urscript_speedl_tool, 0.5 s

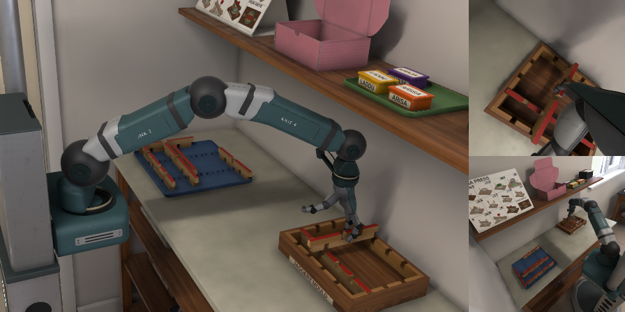R 266 788 1276, -57 80 -19, 76 61 25, 96, tips 15 -36 106, 23 129 107, 2 131 108. Base. Camera 908, 2 42 91, 100 -5 0

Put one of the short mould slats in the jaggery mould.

speedl(in_tool([0.000, 0.016, 0.020, 0.00, 0.00, 0.00]), a=5)
rq_move(0)
set_thumb([0.000, 0.000, 0.000])
set_index([0.000, 0.000, 0.000])
set_middle([0.002, -0.002, 0.000])
set_base([0.000, 0.000, 0.000])
